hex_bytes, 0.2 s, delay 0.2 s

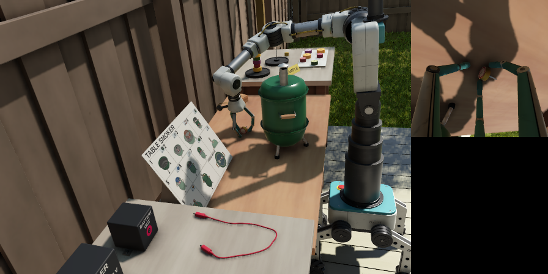R 67 840 1579, 10 98 19, 47 -22 86, 54, tips 0 -33 199, 29 17 199, -29 17 200. Base. Camera 1578, -7 47 88, 99 14 0

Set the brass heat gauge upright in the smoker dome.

800800800800800800BE08008417FE7CC7E78018337DB7FF800800800
